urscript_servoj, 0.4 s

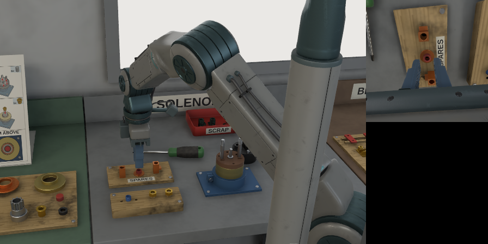R joints -56 45 -28 86 24 56 103, 519 357 53, 0 0 -100, -99 -14 0, 23. Torso joints 497. Base. Camera -546 326 730, 88 -7 -47, -6 -100 3
servoj([-0.9766, 0.7767, -0.4914, 1.4951, 0.4134, 0.9733, 1.7982])
rq_move(202)
set_torso([0.497])
set_base([0.000, 0.000, 0.0000])

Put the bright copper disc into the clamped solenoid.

servoj([-0.9669, 0.8130, -0.4735, 1.5093, 0.4305, 0.9230, 1.7857])
set_base([0.000, 0.000, -0.0003])
